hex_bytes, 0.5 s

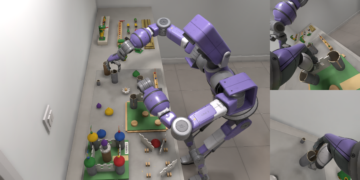R -162 1013 1261, 0 100 0, -94 0 34, 56, tips 15 11 124, 24 82 126, 6 82 125, -10 40 66. L 47 1011 1006, -3 100 8, 4 8 -100, 0, tips 16 -39 124, 24 -52 126, 7 -52 126, -10 -42 58. Base. Camera 1976, -1 69 72, 100 2 0

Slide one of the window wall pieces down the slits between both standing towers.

8008008008008008006A980080080080080080080080080080080080081581291C800800800FF67FF7E68017FB81A7F87FD80E7FF7FF7E97E9800800800
